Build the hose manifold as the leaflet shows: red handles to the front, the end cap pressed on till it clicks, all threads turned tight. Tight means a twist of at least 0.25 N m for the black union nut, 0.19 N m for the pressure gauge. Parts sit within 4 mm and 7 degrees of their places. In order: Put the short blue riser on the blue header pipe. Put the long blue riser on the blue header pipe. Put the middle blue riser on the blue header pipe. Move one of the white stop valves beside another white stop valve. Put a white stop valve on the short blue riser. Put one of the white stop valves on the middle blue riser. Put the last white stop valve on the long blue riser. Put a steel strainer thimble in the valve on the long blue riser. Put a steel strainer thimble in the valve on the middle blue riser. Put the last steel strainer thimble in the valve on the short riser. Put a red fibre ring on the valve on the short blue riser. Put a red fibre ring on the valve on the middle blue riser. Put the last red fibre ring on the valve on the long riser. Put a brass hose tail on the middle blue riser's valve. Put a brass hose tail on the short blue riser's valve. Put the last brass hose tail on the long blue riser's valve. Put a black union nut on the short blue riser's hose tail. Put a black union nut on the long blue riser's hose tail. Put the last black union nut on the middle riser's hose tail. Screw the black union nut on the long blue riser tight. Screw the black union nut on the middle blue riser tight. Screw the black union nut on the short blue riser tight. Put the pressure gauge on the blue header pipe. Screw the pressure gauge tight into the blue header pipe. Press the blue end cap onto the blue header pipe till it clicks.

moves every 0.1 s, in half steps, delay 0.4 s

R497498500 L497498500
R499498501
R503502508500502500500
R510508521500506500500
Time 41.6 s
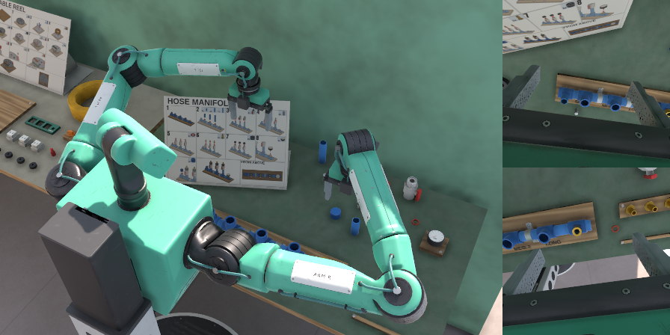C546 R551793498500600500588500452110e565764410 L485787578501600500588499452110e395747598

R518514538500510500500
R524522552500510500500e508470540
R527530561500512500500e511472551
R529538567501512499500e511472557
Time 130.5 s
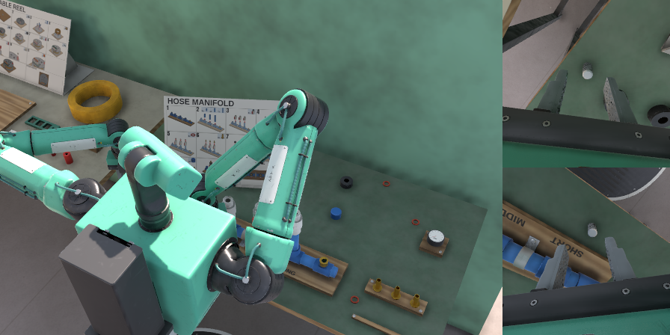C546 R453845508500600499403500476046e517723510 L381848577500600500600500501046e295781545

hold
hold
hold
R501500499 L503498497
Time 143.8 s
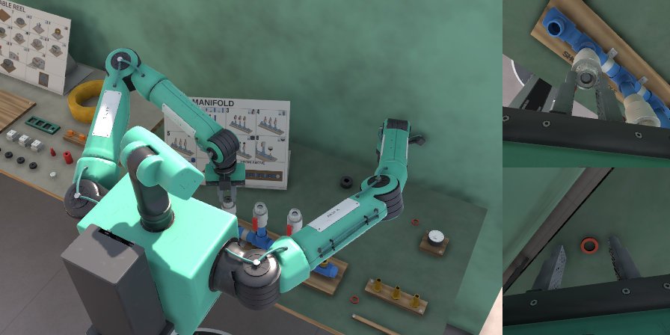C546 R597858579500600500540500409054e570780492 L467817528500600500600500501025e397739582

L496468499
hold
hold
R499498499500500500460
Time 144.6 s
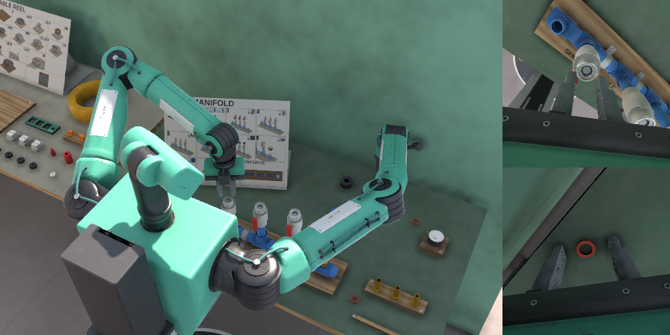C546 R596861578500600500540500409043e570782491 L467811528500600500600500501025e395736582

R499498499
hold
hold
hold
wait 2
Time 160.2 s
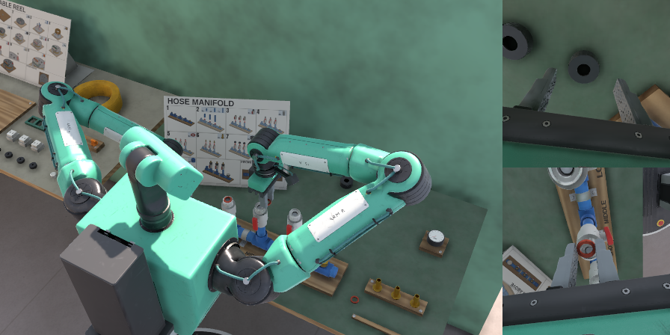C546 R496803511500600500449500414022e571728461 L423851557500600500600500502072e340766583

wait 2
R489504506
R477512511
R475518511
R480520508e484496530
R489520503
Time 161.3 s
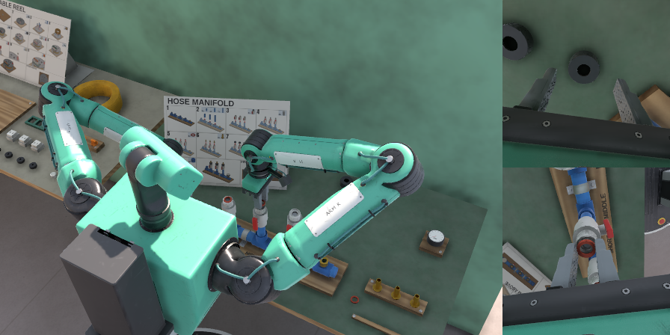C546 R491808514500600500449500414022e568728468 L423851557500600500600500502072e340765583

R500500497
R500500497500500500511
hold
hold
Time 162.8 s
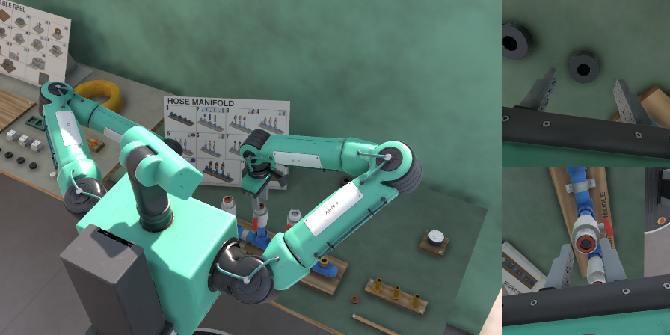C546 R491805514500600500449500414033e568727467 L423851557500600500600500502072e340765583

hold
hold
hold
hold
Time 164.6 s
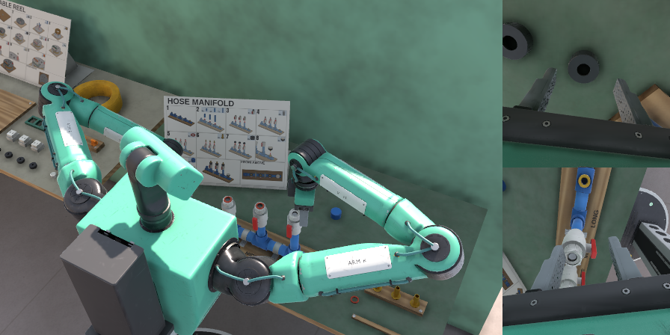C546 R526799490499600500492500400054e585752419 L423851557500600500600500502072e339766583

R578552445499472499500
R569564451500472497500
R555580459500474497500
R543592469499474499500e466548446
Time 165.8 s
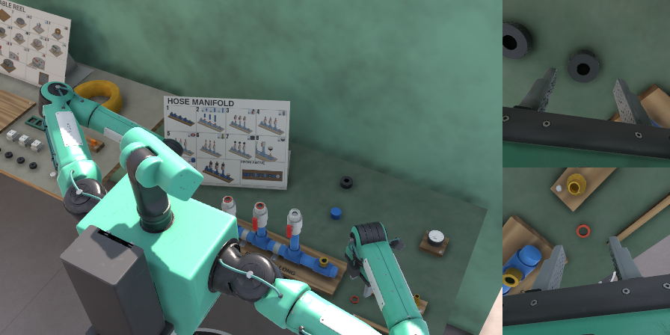C546 R559847467500600499550500413054e572786375 L423851556500600500600500502072e340766583

hold
hold
hold
hold
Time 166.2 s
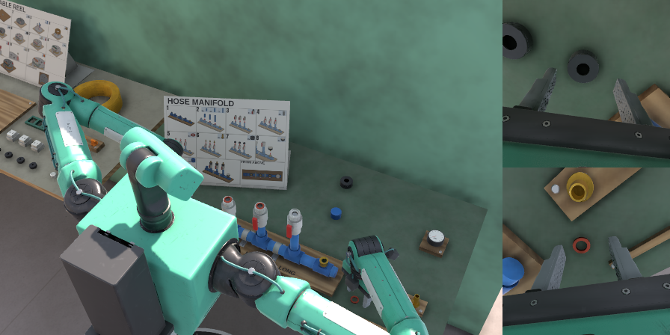C546 R559855466500600500556500417054e573785376 L423851556500600500600500502072e340766583

R497498500
R496498501
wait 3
R493510501
R487520501
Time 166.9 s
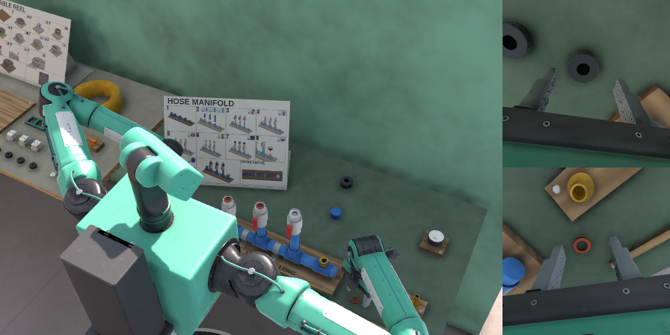C546 R559855467500600500556500417054e573785377 L423851556500600500600500502072e340766583

R489522500
R494518500
R497510500
hold
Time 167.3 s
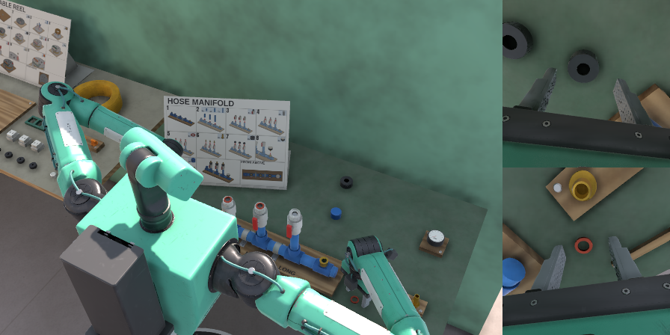C546 R557858467500600500556500417054e574784378 L423851556500600500600500502072e340766583

hold
R499498499500500500460
R499498499500500500460
R499498499500500500460
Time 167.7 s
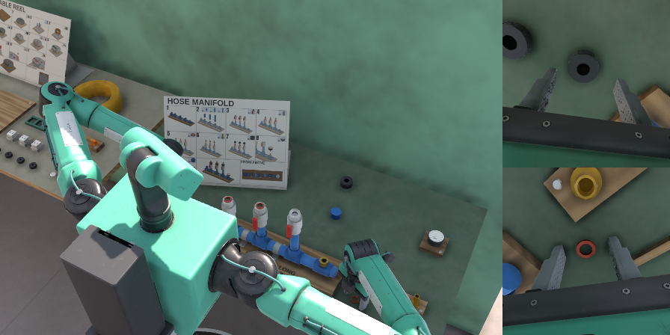C546 R557860467500600500556500417054e575784379 L423851556500600500600500502072e340766583

R497498500500500500477
hold
hold
hold
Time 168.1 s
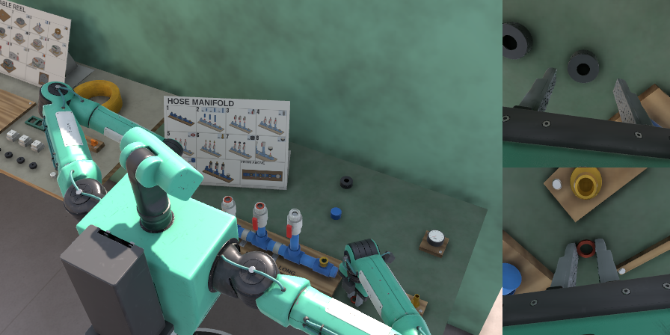C546 R557860467500600500556500417022e575784379 L423851556500600500600500502072e340766583

R497472500
R496444501
R490420507
R483410514
R474408525
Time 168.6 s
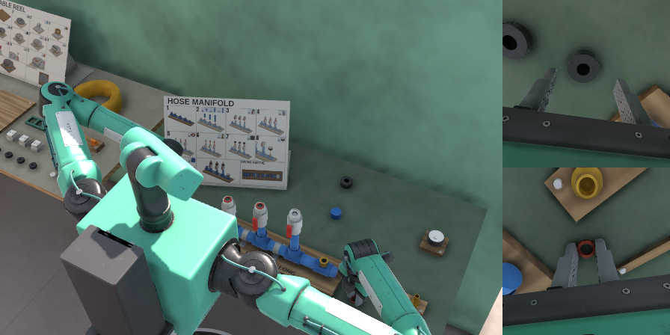C546 R557860467500600499556500417022e575784379 L423851556500600500600500502072e340766583

R467412532500500500500
R459414538
R453420544
R448424549
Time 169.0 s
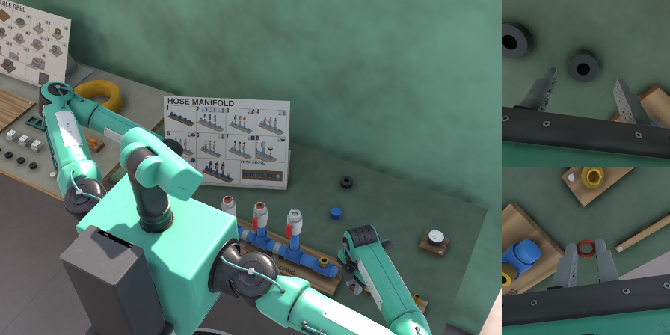C546 R554843470500600500556500417022e576783381 L423851556500600501600500502072e340766583

R446428551
R446430551
R445430552
R445432552
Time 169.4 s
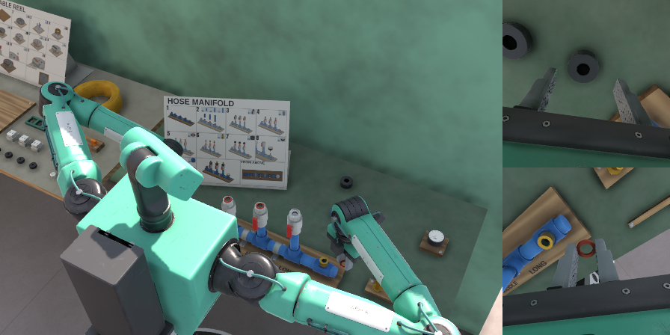C546 R545825478500600500556500417022e584774397 L423851556500600501600500502072e340766583

R446432551e500434591
R446438548e493434583
R449446545e488442576
R459464538
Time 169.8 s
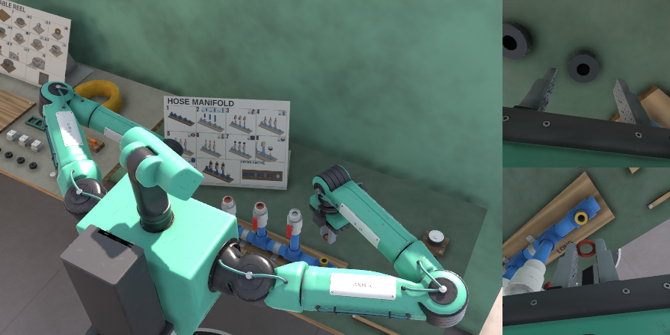C546 R534810490501600500556500417022e587761418 L423851557500600501600500502072e340766583

R467482530
R482494515
hold
hold
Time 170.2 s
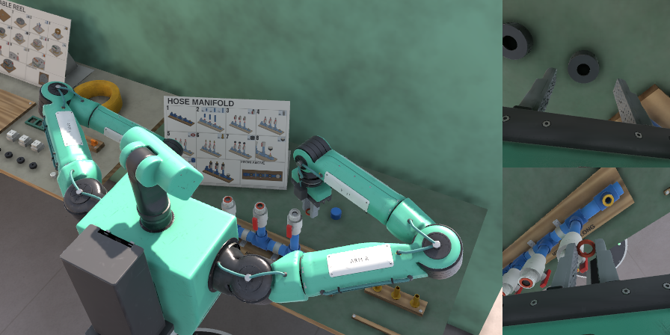C546 R523797501500600500556500417022e585749434 L423851557500600500600500502072e340766583

R500500497
hold
hold
R489504491
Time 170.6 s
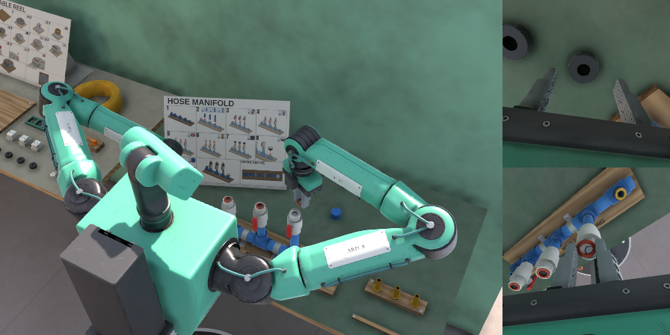C546 R520796504500600500556500417022e584747438 L423851557500600500600500502072e340766583

R479512484
R477516483
R483520486
R490522490
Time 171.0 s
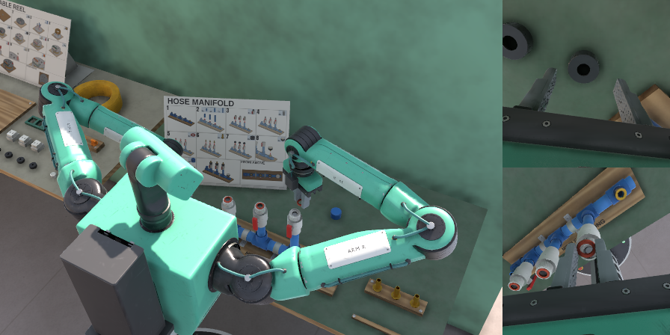C546 R519796503500600500556500417022e584747438 L423851557500600500600500502072e340766583

R496520496
R500512497
hold
hold
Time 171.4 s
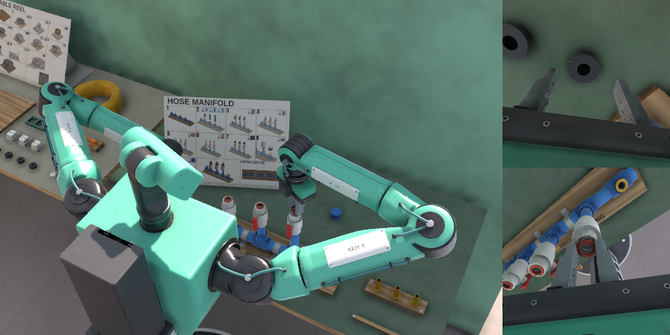C546 R516801501500600500556500417022e585748439 L423851557500600500600500502072e340766583

R499498499
R499498499500500500511
hold
hold
hold
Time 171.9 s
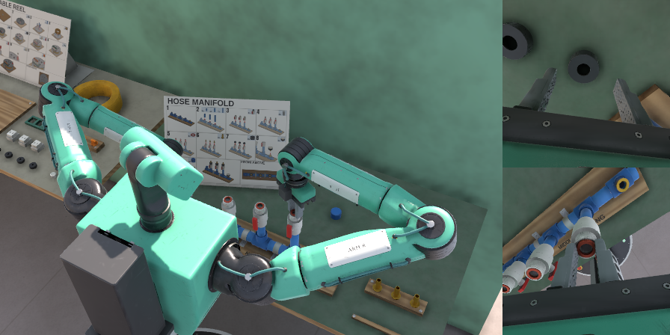C546 R516803501500600500556500417022e585749440 L423851557500600500600500502072e340766583

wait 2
R499496499
R499476499e496484496
R499460499
R499470499
R500488497
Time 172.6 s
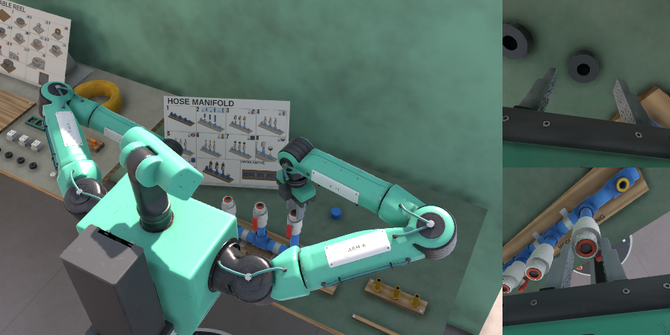C546 R516802501500600500556500417033e585749440 L423851557500600500600500502072e340766583

hold
hold
hold
hold
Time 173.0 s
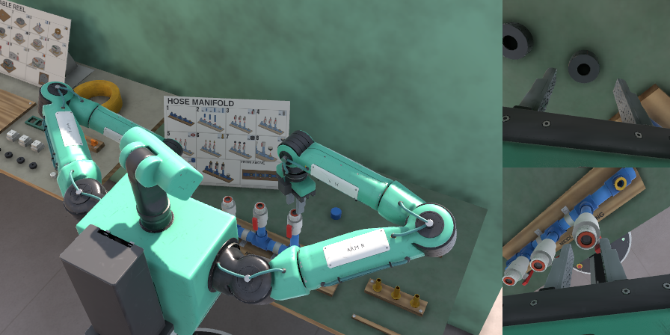C546 R516797501500600500556500417033e584746439 L423851557500600500600500502072e340766583

R523498489500502500513
R548500478
R569516465500502500500
R579532461500502500500
R585542458500504500500e505560402
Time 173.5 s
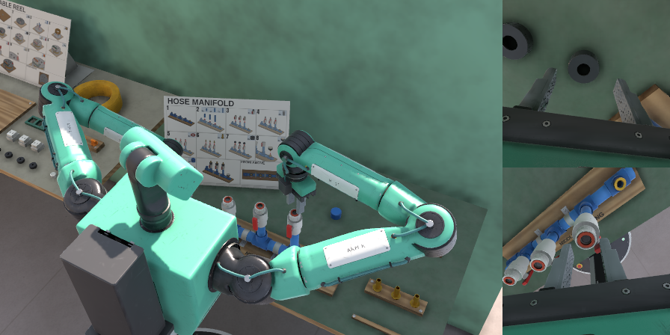C546 R517797500500600500556500417040e585747436 L423851557500600500600500502072e340766583

R585546458
R584546459
R585546461500502497500
R586548459500504497500
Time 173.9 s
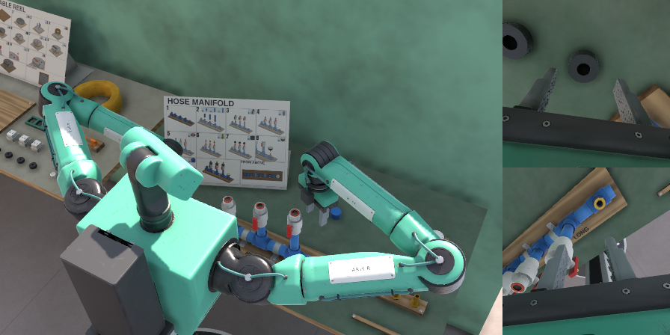C546 R534803492499600500554500416046e587759417 L423851556500600500600500502072e340766583

R585548458
R585548461500504500500
R585548461
R582552461500502497500
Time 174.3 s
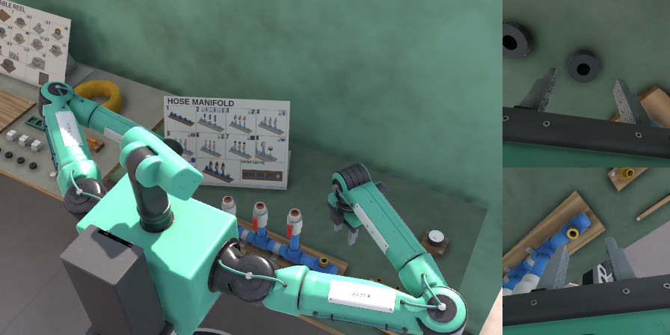C546 R553813484499600500553500415046e584773397 L423851557500600500600500502072e340766583

R578558462500502497500
R569562468500504497500
R557566475e485514479
R534562483e492512489
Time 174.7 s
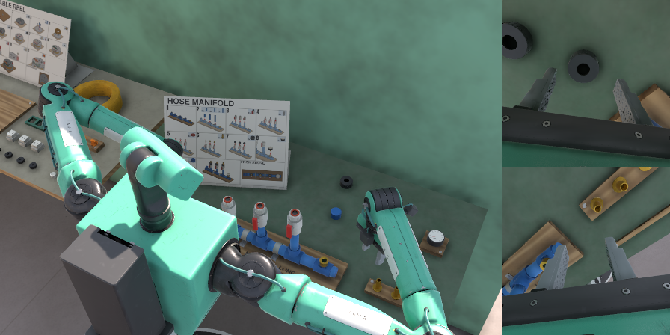C546 R571824475499600500551501414046e577781383 L423851556500600500600500502072e340766583

R518552490e496508496
R507530496
R500508500500502500500
hold
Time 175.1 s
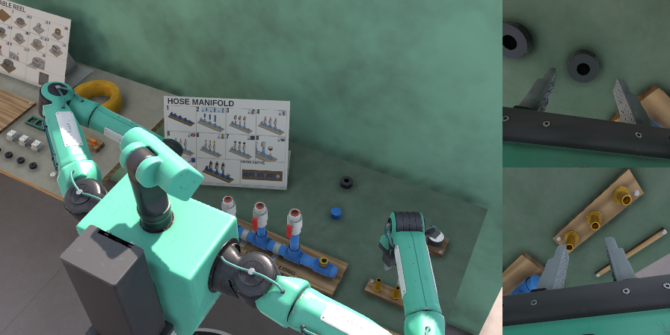C546 R583839469499600500549500413046e574784377 L423851556500600500600500502072e340766583

hold
R499506496501512499500
R501514493501524499500
R503524494500524500500
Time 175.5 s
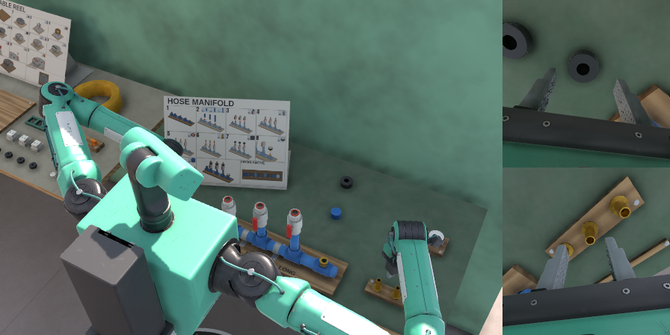C546 R584843469499600500548500413046e574784377 L423851556500600500600500502072e340766583

R503532494500518500500
R501534496500510500500
R499530499
R497518500
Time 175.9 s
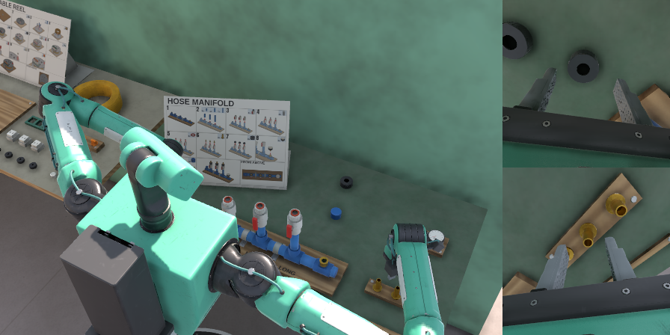C546 R585846468500600500537500407046e573784376 L423851556500600501600500502072e340766583

hold
hold
R499496499500500500460
R499496499500500500460
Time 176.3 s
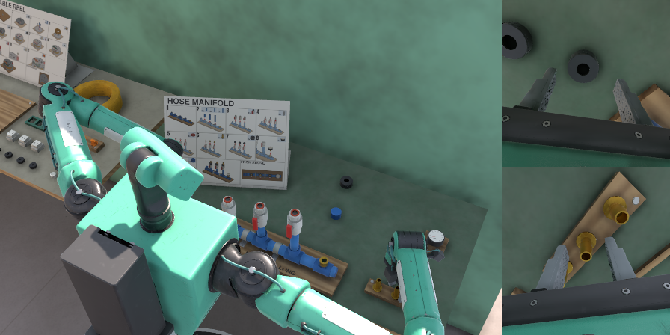C546 R585853468500600500533500405046e574784377 L423851556500600500600500502072e340766583

R499498499500500500466
R497498500
hold
hold
